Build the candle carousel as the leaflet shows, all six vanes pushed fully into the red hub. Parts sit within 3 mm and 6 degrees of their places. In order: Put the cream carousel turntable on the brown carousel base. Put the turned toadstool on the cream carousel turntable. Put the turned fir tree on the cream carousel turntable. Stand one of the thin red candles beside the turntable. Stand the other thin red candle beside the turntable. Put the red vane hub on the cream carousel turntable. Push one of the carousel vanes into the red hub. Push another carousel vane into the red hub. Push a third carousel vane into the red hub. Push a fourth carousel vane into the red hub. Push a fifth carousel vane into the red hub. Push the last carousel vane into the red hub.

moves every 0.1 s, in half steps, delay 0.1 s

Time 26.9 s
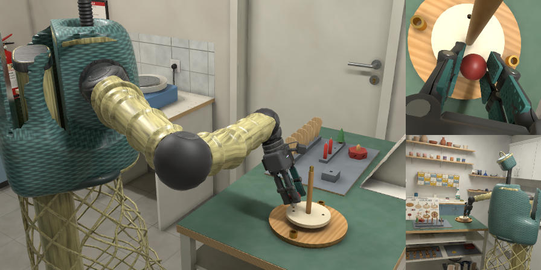C523 R558679547537590477448500415032e482605456

hold
hold
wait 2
R498502501501500497500
R498508501501500493500
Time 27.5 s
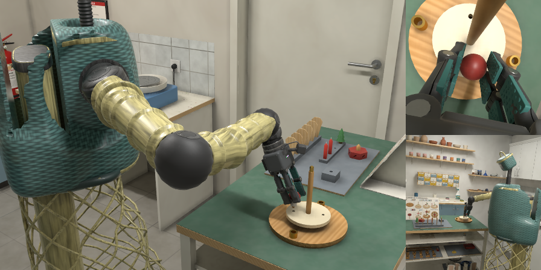C523 R558679547537590477448500415032e482605456

R498510501501500493500
R500510500
R501510502
R501510502
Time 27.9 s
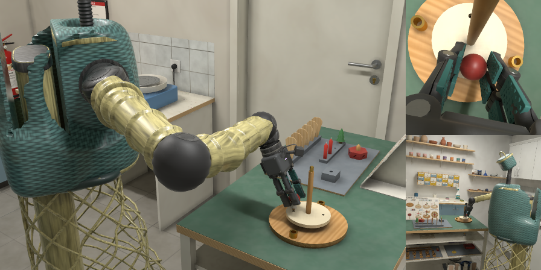C523 R558681547540589478448502415032e481605456

R498508501
R498508501
R498510501
R500508500
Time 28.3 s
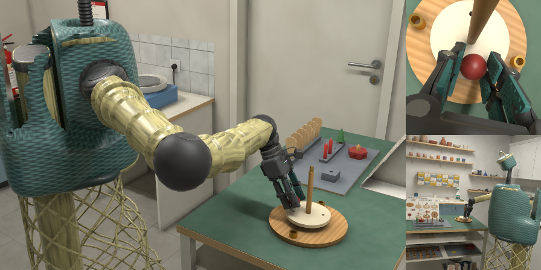C523 R558683547540589478448502415032e482605456

hold
hold
hold
hold
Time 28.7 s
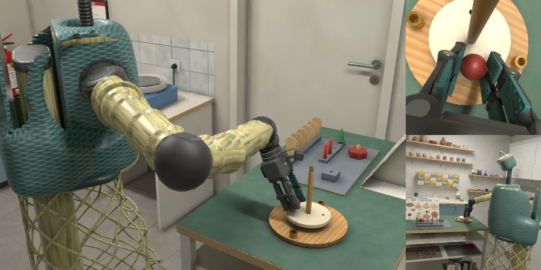C523 R558685547540589478448502415032e482605456

R499500503499500498514
hold
hold
hold
R500484509500498500500
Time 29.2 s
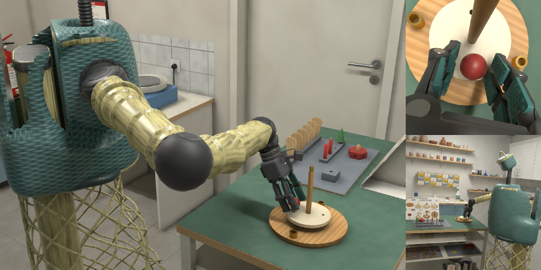C523 R558685547541589478448502415047e482605456

R501458524501496502500
R519440547499490503500
R547440568500484504500
R573448584500480504500
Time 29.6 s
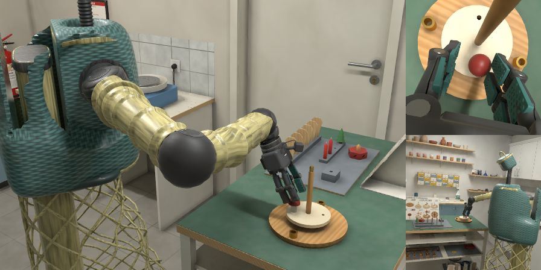C523 R560677552541589479451502413047e486603458

R586456589500478504500
R587462591500476504500e594452574
R585466594500476504500
R583474600500476504500
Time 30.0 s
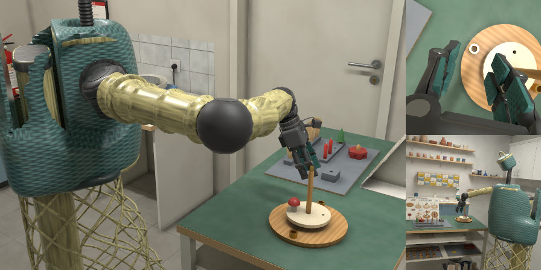C523 R577668570540590485465500406047e506591472

R582478602501476502500
R577482607501474502500
R571486608501474502500e568476589
R567492612503476501500e565486591
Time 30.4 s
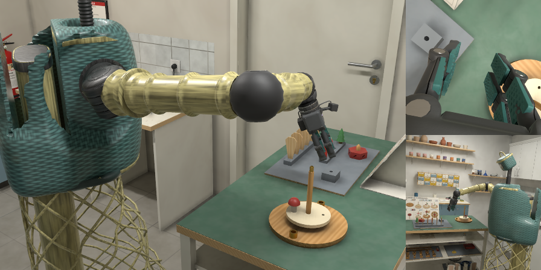C523 R594663592539592492482499402047e523582491

R563498614502476499500e561490592
R560500617502476499500e559492596
R554506618502476499500e554500596
R551508622502474499500
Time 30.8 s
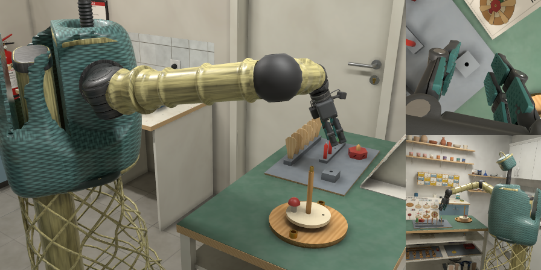C523 R606662614539592498498499400047e537579512

R547514622501474497500
R541518623501476497500
R535520625503476496500
R531522625503476496500e534530599
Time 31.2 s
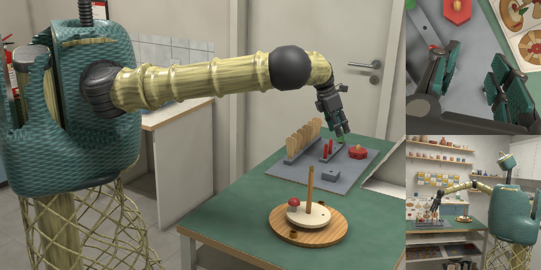C523 R617664640538592506516499401047e547579534

R526530625501476497500
R525538617503478496500
R525542606502480495500
R525544577502486495500
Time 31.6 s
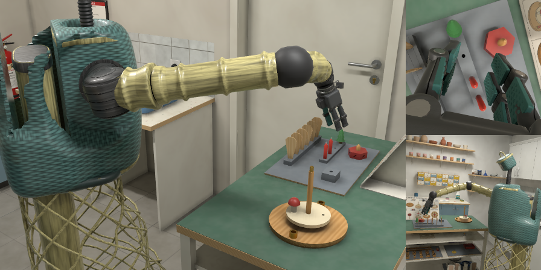C523 R623670667537592513533500406047e553586557

R520542546501492497500
R516532519
hold
hold
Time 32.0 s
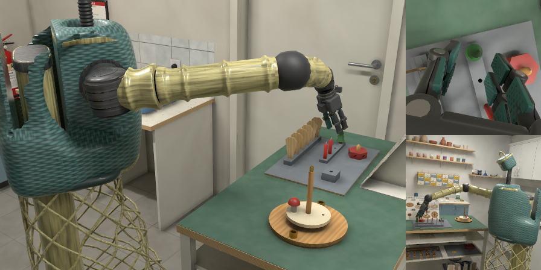C523 R628679682537591516541500409047e555592569

hold
hold
hold
hold
R499500498
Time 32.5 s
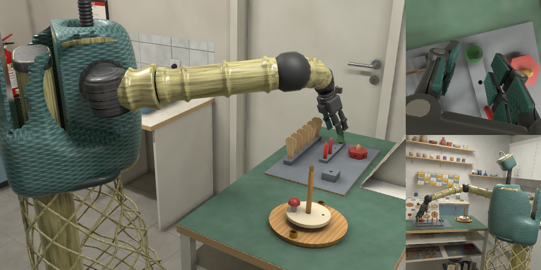C523 R628679682537591517541500409047e555592569

hold
R499502498
hold
hold
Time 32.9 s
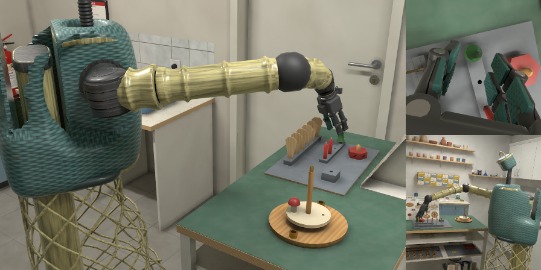C523 R628680681538591517541500409047e555592569

R509516505
R520532508501498497500
R522542509
R517538507500500500500
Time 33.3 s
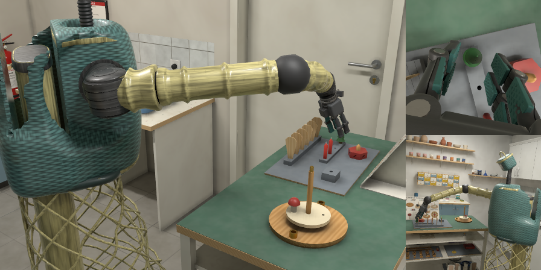C523 R631684682538591517542500409047e556594571

R512528505
R507520505500500500472
R504512503
R503506501
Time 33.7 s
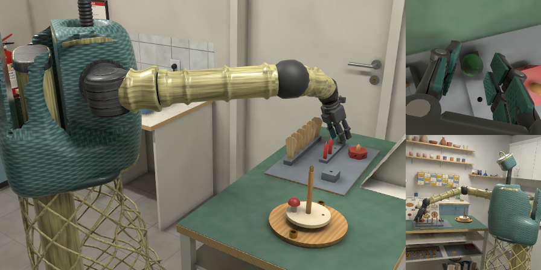C523 R633690683538591517542500409037e556599574

hold
hold
hold
R500502500500500500490
hold
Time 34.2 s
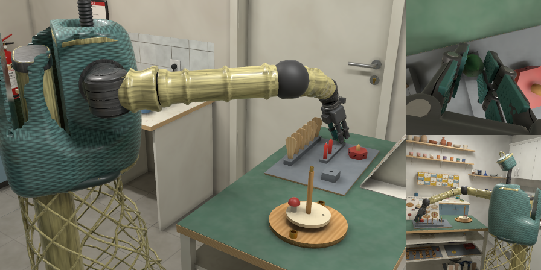C523 R634690683538591517542500409025e556599575

hold
R497472495503504501500
R496444487504510503500e498478474
R488430466507522510500e497470457
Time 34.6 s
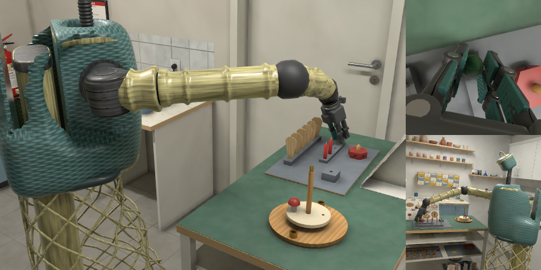C523 R633689683538591517541500409024e556598574

R478442446511536517500
R475450432515548522500
R472462425516554523500
R470468421514556524500
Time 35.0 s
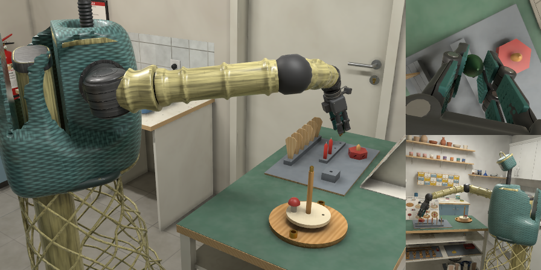C523 R630676673533593516517511402024e555592562

R469472419512556525500
R469476419512558525500
R469478419512558523500
R468480418510558524500
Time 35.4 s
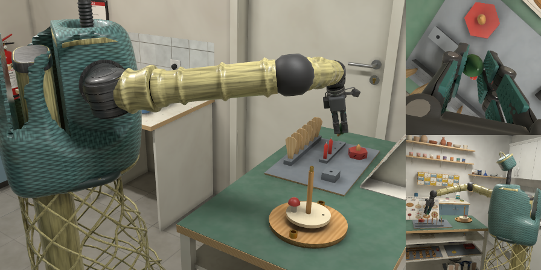C523 R624670656523596514473521406024e552588546

R468484418508560525500
R468486418505560524500
R466490418503558523500e479502439
R468494418503558523500e475502436
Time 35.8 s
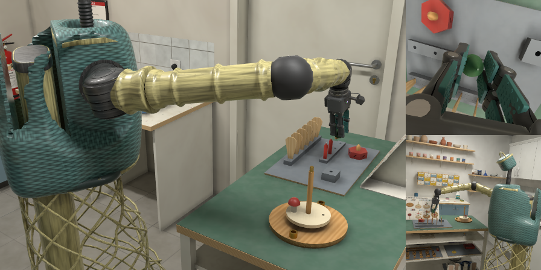C523 R617666638513598513433518428024e547585531

R467498416500560522500e474500439
R467498416500560522500e470494439
R466498414497560521500e468496440
R466498414495560522500e470500444
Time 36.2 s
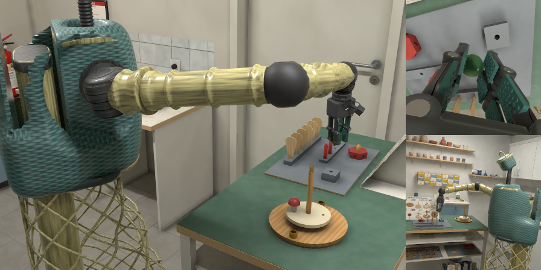C523 R610666620503599511407506464024e541585517

R467498416495560521500e468498444
R469500415492560520500e466500445
R466502414490560521500
R467500416490560521500
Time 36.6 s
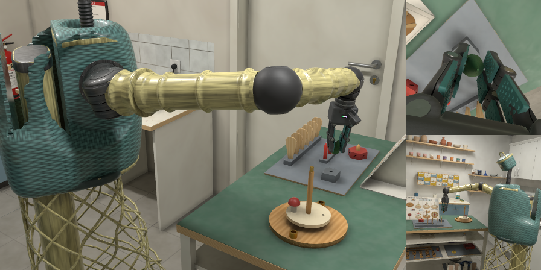C523 R604665602493599508401492507024e534585505

R467502416489560519500
R466504414487560520500
R467504416486558521500
R468504418483558520500
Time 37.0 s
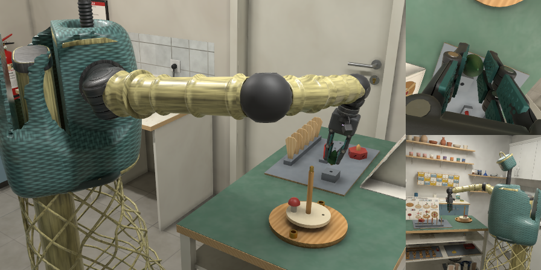C523 R597666583482598507416481550024e527586493

R467506416480558519500
R467506416479558517500
R467508416479558517500
R467510416478556518500
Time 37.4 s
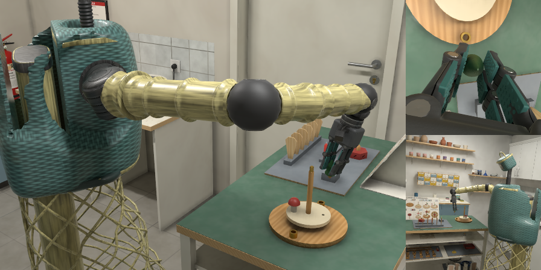C523 R590667565472596504447481583024e519587484

R467514416475556517500
R468524422474552515500e469520469
R473532431478546513500
R481540453485532510500
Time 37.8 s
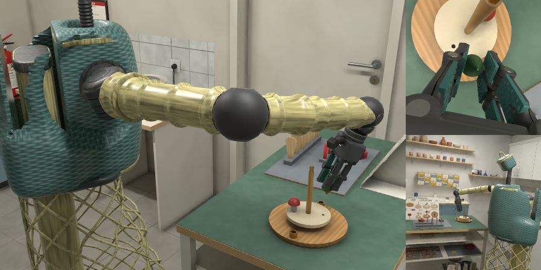C523 R584671547462593502487492599024e511590476

R490542476492518506500
R496528491495506503500
hold
R499498503499500498500
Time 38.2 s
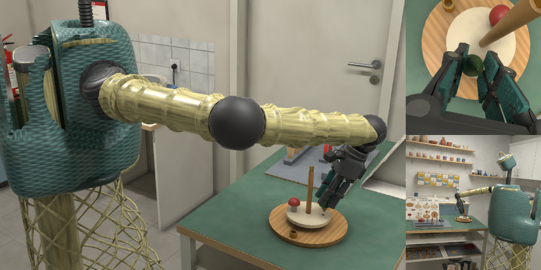C523 R581679540458591502503500600024e510593475

hold
hold
R498504501499500498500
R495506503500500496500
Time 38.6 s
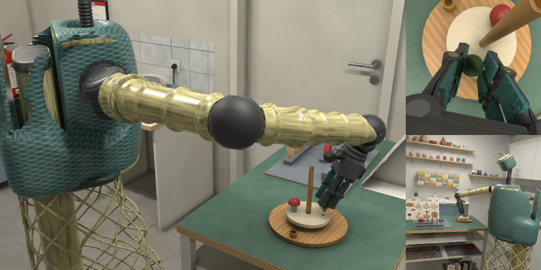C523 R581679540458591501503500600024e510592475

R493508504
R495508503
R499510503499500498500
R501512502
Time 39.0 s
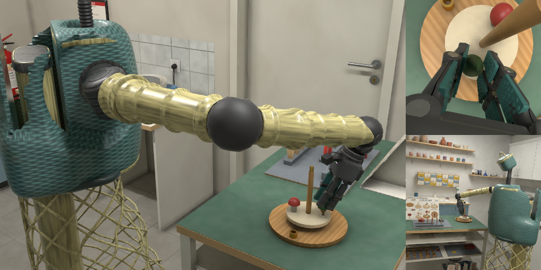C523 R580680540460592501503500600024e509593474

R498510501
R498508501
R498508501
R499506503
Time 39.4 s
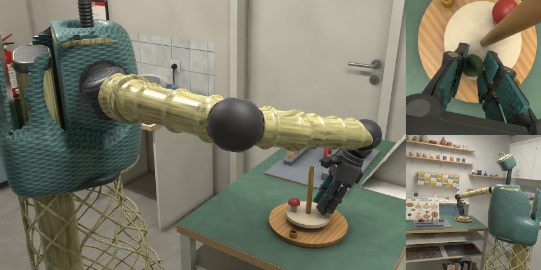C523 R581683540461592501503500600024e509593474

hold
hold
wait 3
R497498504
hold
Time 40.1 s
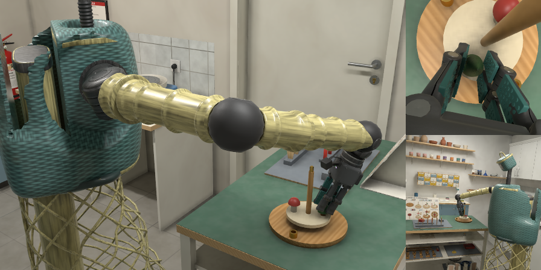C523 R581684541461592501503500600024e509594474

hold
R498498501500500500517
hold
hold
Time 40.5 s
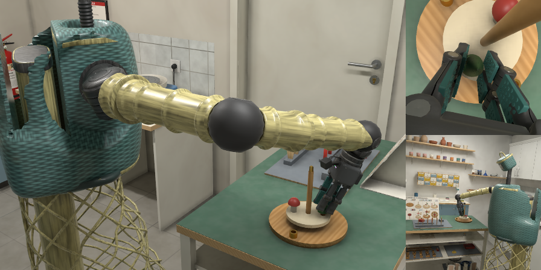C523 R580684541461592501503500600024e509594474

hold
R499498503
R513476505
R532452511500498500491
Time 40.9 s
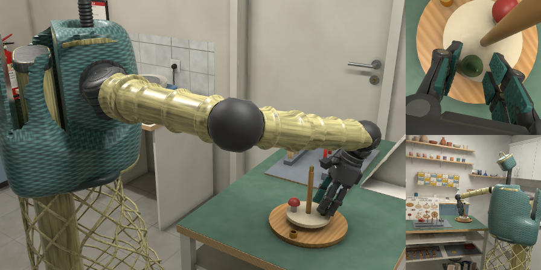C523 R580684541461592501503500600041e509594474

R559446529501490497500
R580456550503484496500
R591472571502478495500
R590488587504474494500e582486593
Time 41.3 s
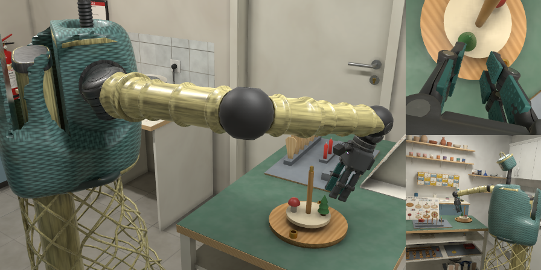C523 R592674546462593500497499600032e517588483

R581496601504474494500e577492598
R571498608503474492500e571496599
R561498615503472492500
R552496619503472492500
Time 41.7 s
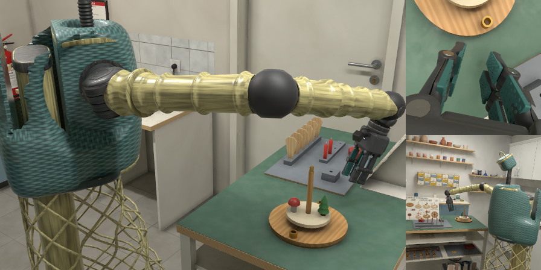C523 R608672563465594496480497598032e534586504

R545496623501472493500
R540496625501474493500
R535496625502474495500
R531496625502474495500
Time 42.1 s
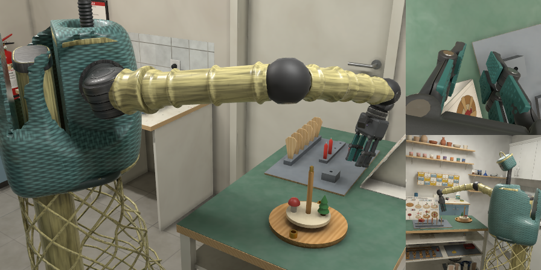C523 R620671592471595490459497591032e545585526

R528498629502472495500
R522496630502472495500
R513496630500472496500
R504496630500472496500
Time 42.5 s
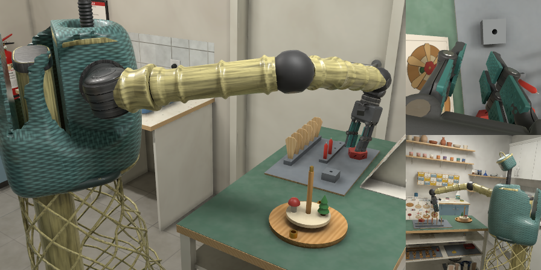C523 R626671616475596487443497582032e552586550

R490498628500472496500
R475498626498472496500
R466504611498476496500
R460516596498478496500
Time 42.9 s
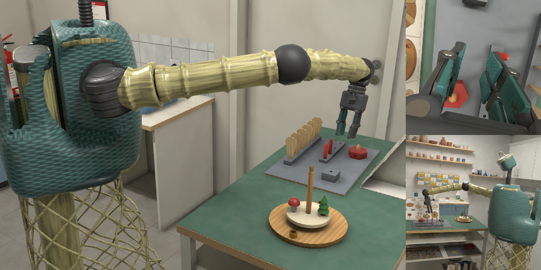C523 R624670647481596481426499567032e555587573

R467530559501484497500
R479536526
R490526503
R497510499500500500500
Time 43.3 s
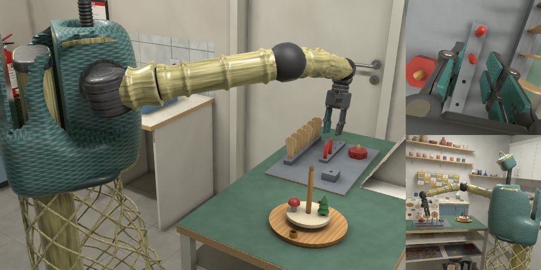C523 R618676661485596478419500558032e555589582

hold
hold
R498500501
hold
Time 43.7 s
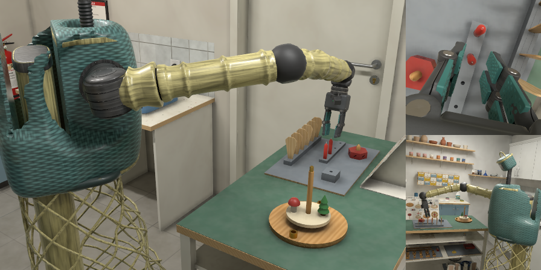C523 R617677661485596478418500558032e555589582

R499502498
hold
R499500498
hold
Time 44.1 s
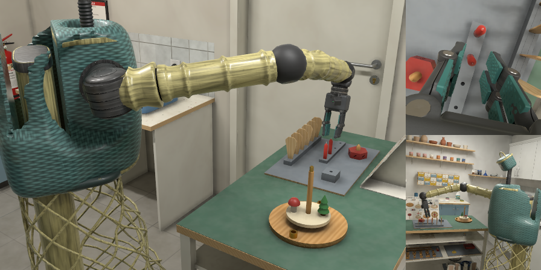C523 R617677660485596478419500558032e555589582

hold
hold
R496520496
R493538490
R492546488
